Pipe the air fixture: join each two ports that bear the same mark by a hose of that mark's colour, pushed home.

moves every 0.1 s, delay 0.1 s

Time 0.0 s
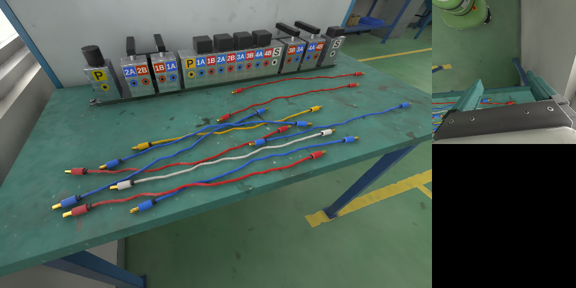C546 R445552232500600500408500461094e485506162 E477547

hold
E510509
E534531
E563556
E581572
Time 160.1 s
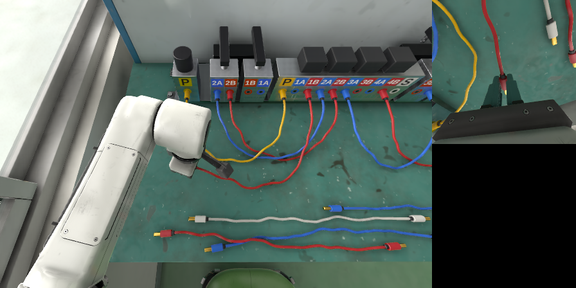C567 R482619288491600503456499410016e458556208 E500567

R524492524501519499500
R524493524500519499500
R524493525500519499500
R524492525501519499500
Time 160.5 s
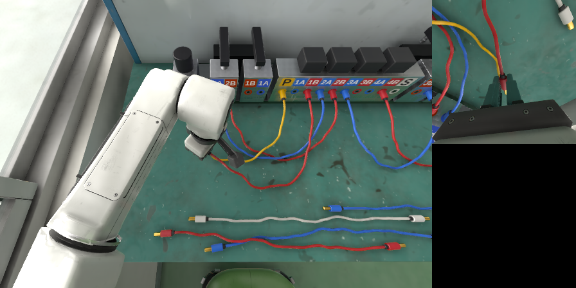C567 R491617297493600505436500423016e458554220 E500567

R524492524501519499500
R524492524501519500500
R524493525501520500500e505491531
R524492525501520500500
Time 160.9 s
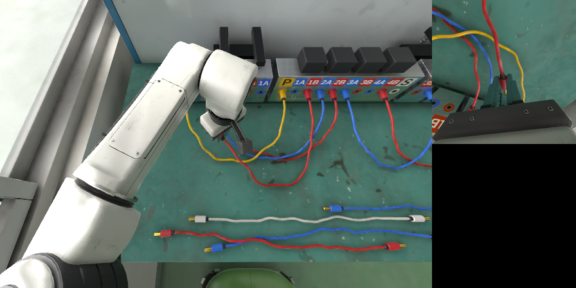C567 R501614308495600508417501445016e460551233 E500567

R524492524501519500500
R525492524502519500500
R524493524502519500500
R524493525502519501500
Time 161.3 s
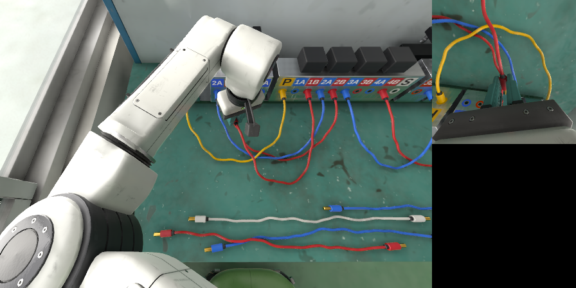C567 R512610318498599511404501470016e464548245 E500567

R524494525502519501500
R523502527502518501500e515496528
R519512528501516501500e517501527
R513520523501510500500e515506520
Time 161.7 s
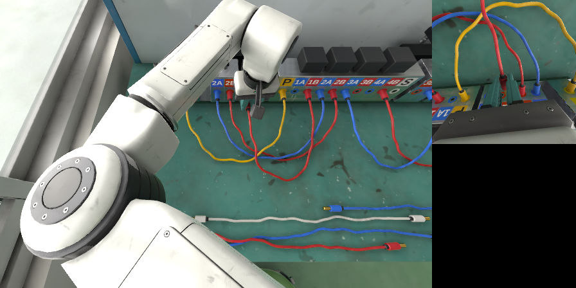C567 R521611329500599513400500496016e470547257 E500567

R506521515501504500500e511510511
R501513507
R500505502
hold
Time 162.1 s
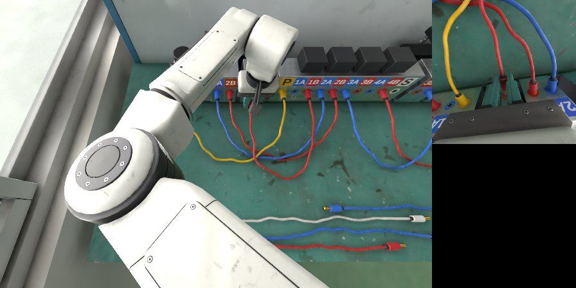C567 R523617333500599514400500500016e473550259 E500567

hold
R500499503
R499499506
R500499508
R500499509
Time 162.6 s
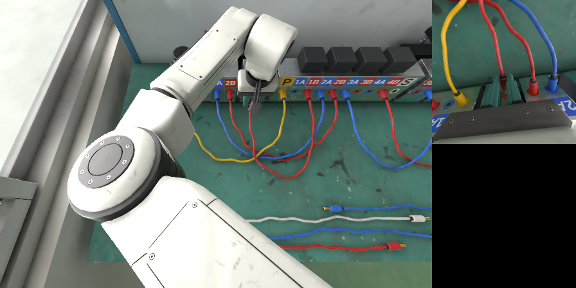C567 R522617335500599514400500500016e474550261 E500567

R500499510
R500499510
R500499512502500500500
R500499513504500500500
